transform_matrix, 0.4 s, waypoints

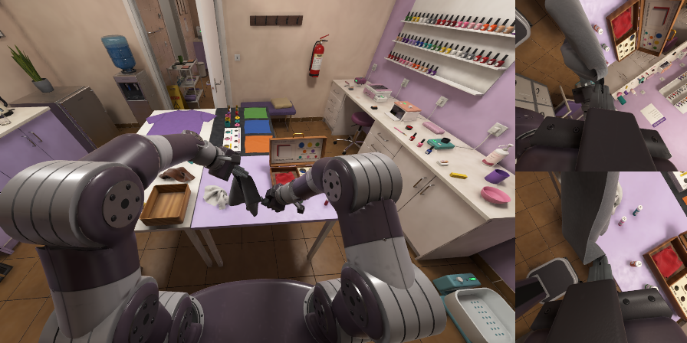R 441 -65 1091, 37 44 -82, 91 -34 23, 2. L 453 19 1261, 26 -59 -77, 70 -43 57, 2. Base. Camera 23 -5 1700, 70 -4 -71, -6 -100 0
right matrix: 0.180 0.911 0.372 0.441 0.829 -0.344 0.441 -0.065 0.530 0.229 -0.817 1.091; gripper: 0.002
left matrix: 0.663 0.702 0.260 0.453 0.686 -0.430 -0.587 0.019 -0.300 0.568 -0.766 1.261; gripper: 0.002
base: 0.000 0.000 0.000

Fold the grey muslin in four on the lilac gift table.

right matrix: 0.119 0.928 0.352 0.442 0.908 -0.246 0.341 -0.077 0.403 0.279 -0.872 1.114; gripper: 0.000
left matrix: 0.536 0.795 0.284 0.449 0.760 -0.308 -0.572 0.037 -0.368 0.522 -0.769 1.248; gripper: 0.001
